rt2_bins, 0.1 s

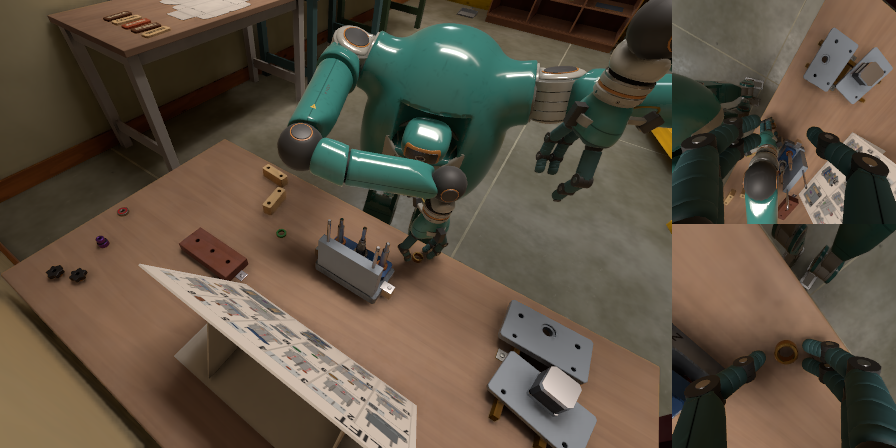R 313 66 23, 0 0 -100, -63 78 0, 40, tips 0 -29 145, 12 28 147, -12 28 146. L 320 224 333, -1 0 -100, 98 21 -1, 50, tips 0 34 146, 12 -33 147, -12 -33 146. Base. Camera 851 4 682, -63 -19 -75, -34 94 6

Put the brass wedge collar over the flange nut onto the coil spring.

0 128 128 128 128 128 128 175 128 128 128 128 128 128 128 128 128 128 128 128 128 128 128 155 128 128 128 128 128 128 128 128 128 128 128 128
